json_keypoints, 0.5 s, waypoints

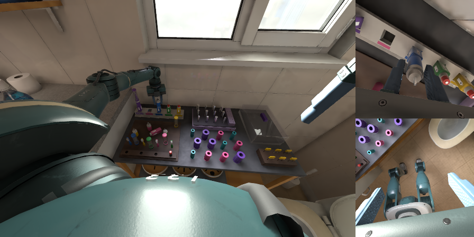R 328 -129 467, 0 0 -100, 0 -100 0, 110. L 555 483 101, 0 1 -100, 71 -70 0, 34. Base. Head 32 47. Camera 97 42 604, 58 36 -73, 53 -85 0
{"right": {"points": [327.7, -128.8, 587.5, 327.7, -63.9, 467.5, 327.7, -193.9, 467.5]}, "left": {"points": [554.5, 481.8, 220.7, 574.0, 463.6, 100.7, 535.8, 501.4, 100.8]}, "base": [0.0, 0.0, 0.000], "head": [0.558, 0.816]}

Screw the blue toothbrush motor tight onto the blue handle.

{"right": {"points": [328.1, -129.0, 586.7, 328.1, -64.0, 466.7, 328.0, -194.0, 466.7]}, "left": {"points": [555.4, 482.1, 220.4, 581.0, 490.5, 100.5, 530.2, 474.7, 100.3]}, "base": [-0.1, 0.1, 0.000]}
